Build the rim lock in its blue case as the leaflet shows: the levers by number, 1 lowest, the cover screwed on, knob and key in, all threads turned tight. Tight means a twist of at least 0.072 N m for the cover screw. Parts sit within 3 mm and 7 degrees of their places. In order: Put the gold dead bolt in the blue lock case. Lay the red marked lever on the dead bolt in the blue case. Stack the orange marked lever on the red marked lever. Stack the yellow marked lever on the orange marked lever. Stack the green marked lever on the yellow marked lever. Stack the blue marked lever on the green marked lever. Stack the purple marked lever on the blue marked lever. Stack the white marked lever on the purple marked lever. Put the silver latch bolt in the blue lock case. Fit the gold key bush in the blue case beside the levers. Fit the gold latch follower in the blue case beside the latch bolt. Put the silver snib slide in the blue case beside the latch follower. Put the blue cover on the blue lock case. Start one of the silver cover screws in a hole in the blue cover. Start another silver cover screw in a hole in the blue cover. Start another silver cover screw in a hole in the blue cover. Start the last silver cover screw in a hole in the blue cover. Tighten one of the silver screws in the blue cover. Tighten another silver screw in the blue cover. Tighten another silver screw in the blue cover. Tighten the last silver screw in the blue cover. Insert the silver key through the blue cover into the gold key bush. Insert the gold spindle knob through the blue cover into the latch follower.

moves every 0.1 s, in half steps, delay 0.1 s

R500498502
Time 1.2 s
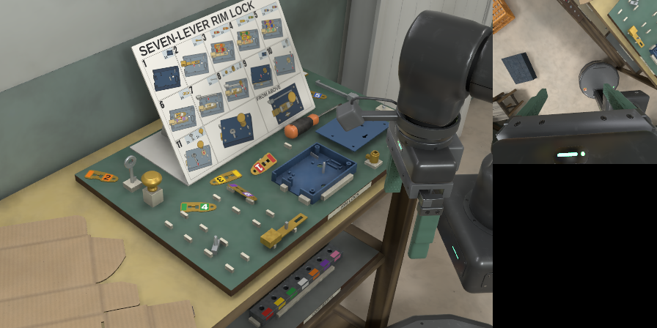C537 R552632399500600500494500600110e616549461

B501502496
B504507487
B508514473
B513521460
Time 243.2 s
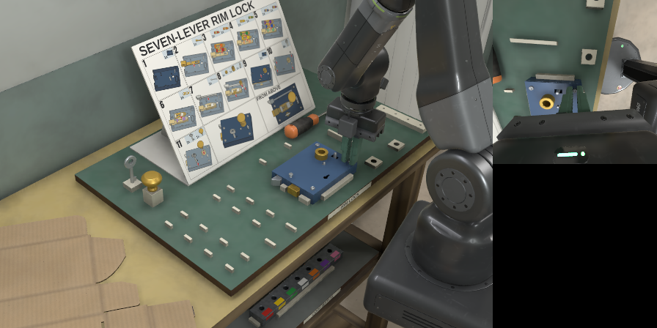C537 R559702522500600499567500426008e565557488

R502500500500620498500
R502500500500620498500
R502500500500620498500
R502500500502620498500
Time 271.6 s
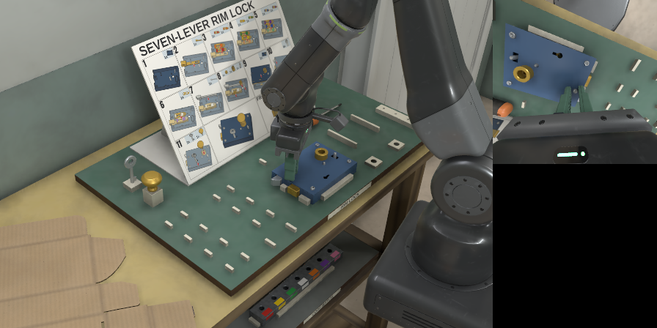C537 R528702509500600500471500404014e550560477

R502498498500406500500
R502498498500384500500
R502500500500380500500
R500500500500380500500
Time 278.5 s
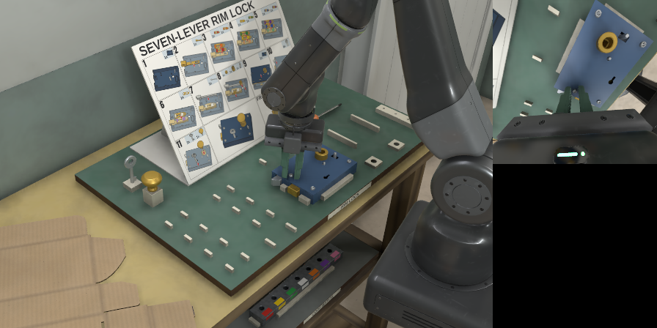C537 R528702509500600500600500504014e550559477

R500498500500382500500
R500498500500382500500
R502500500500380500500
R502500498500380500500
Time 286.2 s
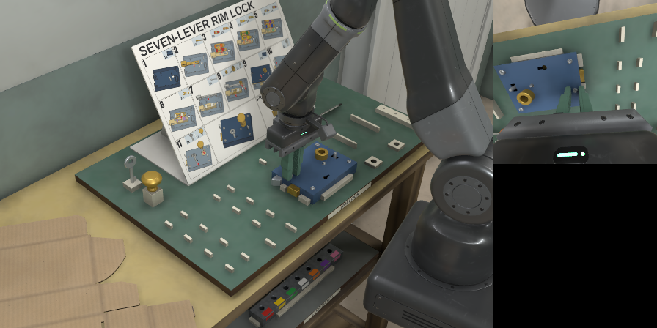C537 R528702509500600500430500429014e550560477

hold
hold
R500500500500500500486
hold
hold
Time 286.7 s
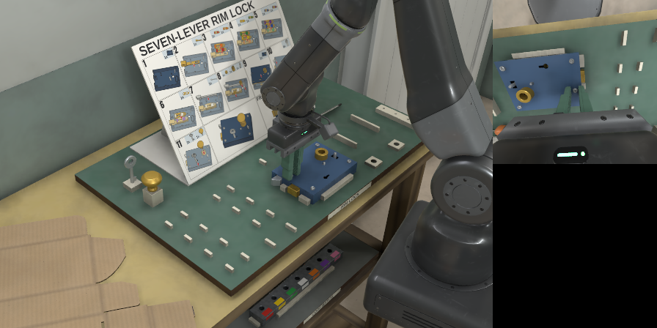C537 R528702509500600500430500428014e550560477

hold
hold
hold
R502498498500528500500
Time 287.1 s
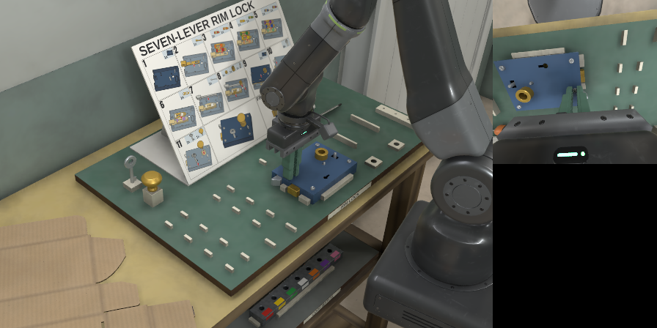C537 R528702509500600500430500428008e550560477

R502498498500576500500
R502498498500608500500
R502498498500616500500
R502498498500618500500
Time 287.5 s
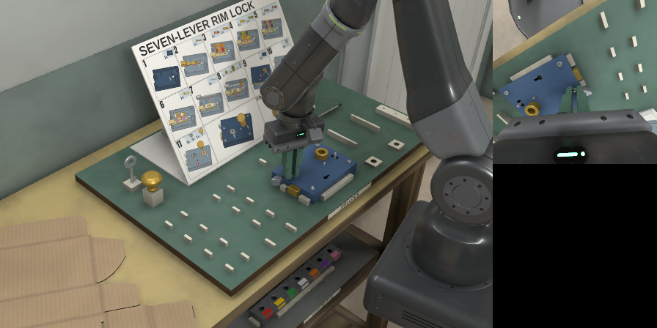C537 R528702509500600500400500490008e550559477

R502498498500620500500
R500498498500620498500
R500498498500618498500
R500498498500618500500
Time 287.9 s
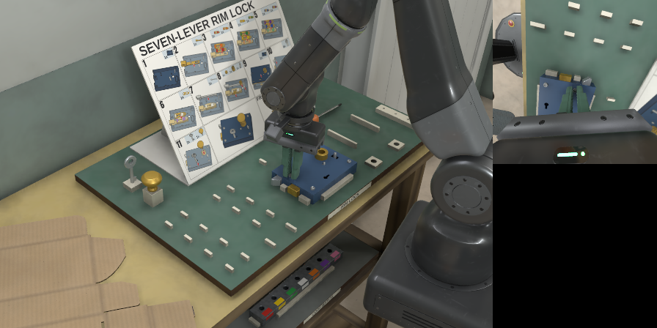C537 R528702509500600500423501564007e550560477

R500498498500620500500
R500498498500620500500
R500498498500618500500
R500498500500620500500
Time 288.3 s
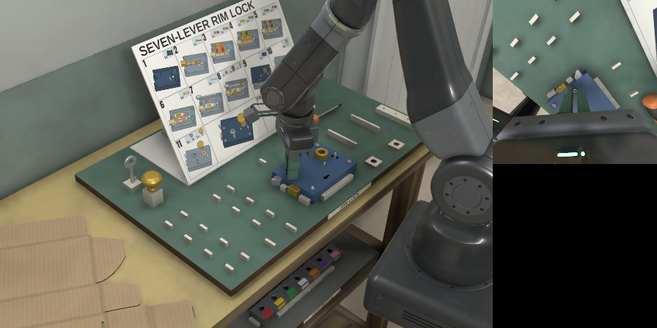C537 R528702509500600499512500599007e550560477

R500498500500620500500
R500498500500618500500
R500498500502618500500
R500498500502620500500
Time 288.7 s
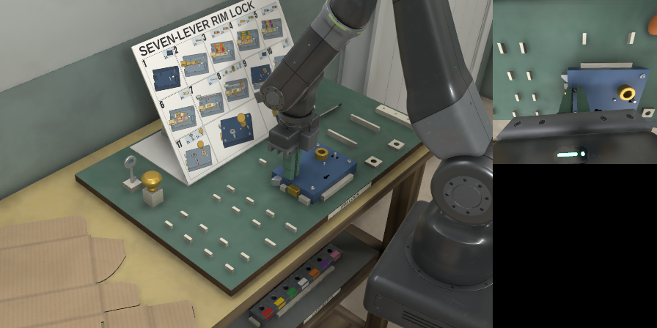C537 R528702509500600499579500562007e550560477

R500498500500620500500
R500498500500620500500
R500498500502618500500
R502498500502618500500
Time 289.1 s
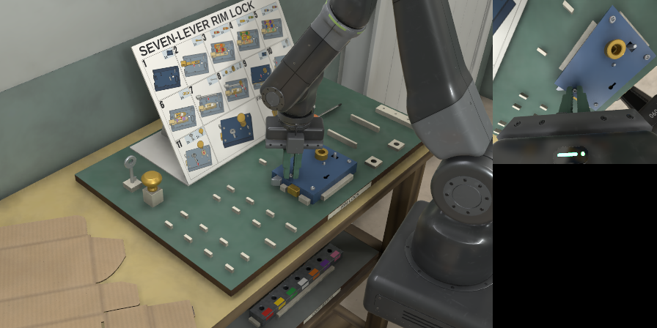C537 R528702509500600500594500466007e550560477

R502498500500620500500
R502498500500620500500
R502498500502620500500
R502498500502620500500
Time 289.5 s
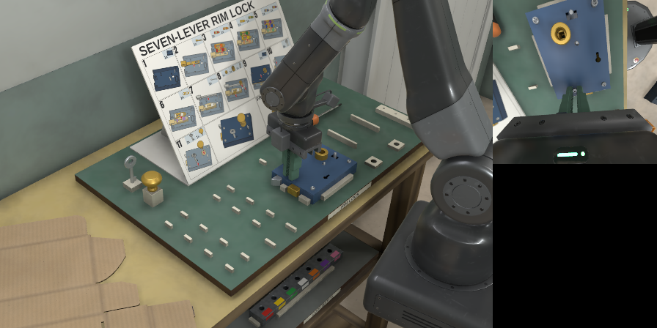C537 R527702509500600500532500405008e550560477

R502498500500618500500
R502498498500592500500
R500500500500546500500
hold
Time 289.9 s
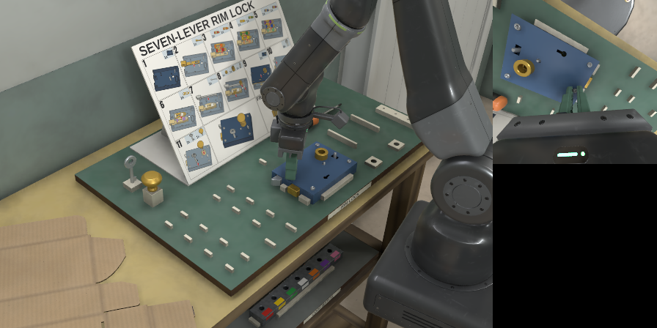C537 R528702509500600500469500405008e550560477

hold
R500500500500500500510
R502500500502500500506
hold
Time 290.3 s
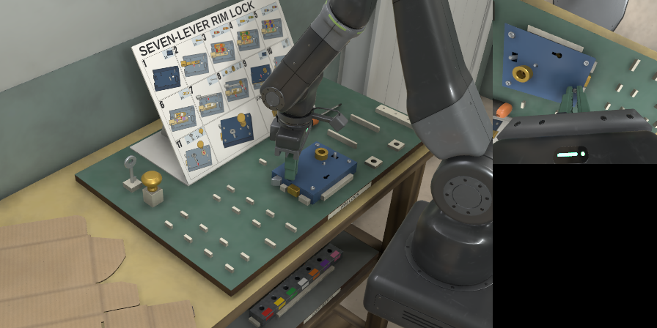C537 R528702509500600500469500405008e550560477

hold
R500496498
R500482498
R500464498500500500504
